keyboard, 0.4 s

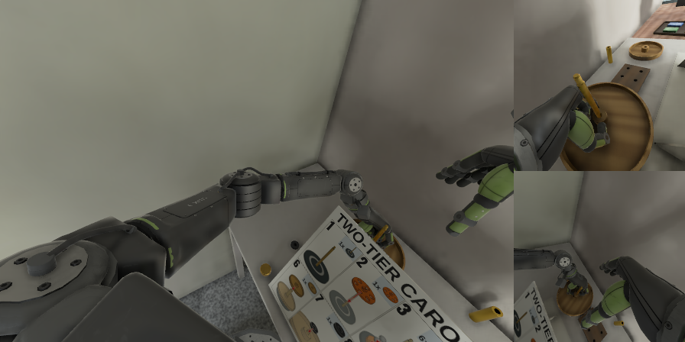R 312 259 199, -18 98 11, 48 -1 88, 96, tips 15 -12 123, 21 106 124, 4 106 125, -13 107 122, -28 104 102. L 328 580 265, -7 93 -37, -99 -1 15, 13, tips 18 -27 107, 18 -65 108, 7 -45 62, -10 -43 56, -22 -42 51. Base. Camera 641, 0 70 71, 100 0 0

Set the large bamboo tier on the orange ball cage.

L> f11 x13
